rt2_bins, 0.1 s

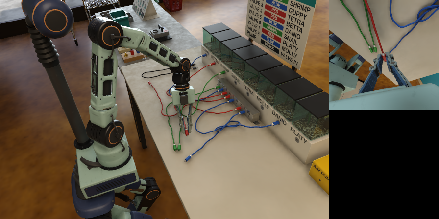R 361 26 103, -9 -33 -94, 97 -25 0, 13. Base. Camera 75 -794 929, 18 75 -63, 94 -32 -10

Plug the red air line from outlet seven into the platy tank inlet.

0 135 123 130 128 128 135 254 128 128 128
